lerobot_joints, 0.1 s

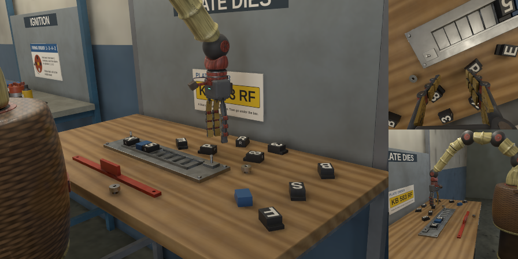R joints -20 47 28 64 0 41 20, 684 237 85, -1 0 -100, 0 100 0, 70. Torso joints 415. Base. Camera 188 -857 440, 34 90 -27, 93 -37 -6
{"j1.pos": -19.7, "j2.pos": 47.1, "j3.pos": 28.3, "j4.pos": 64.0, "j5.pos": 0.4, "j6.pos": 40.9, "j7.pos": 19.6, "grip.pos": 53, "t1.pos": 414.8, "forward.pos": 0.0, "left.pos": 0.0, "turn_left.pos": 0.0}

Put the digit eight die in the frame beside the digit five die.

{"j1.pos": -15.5, "j2.pos": 52.5, "j3.pos": 24.8, "j4.pos": 57.7, "j5.pos": 0.4, "j6.pos": 44.9, "j7.pos": -2.4, "grip.pos": 53, "t1.pos": 414.8, "forward.pos": 0.0, "left.pos": 0.0, "turn_left.pos": 0.0}
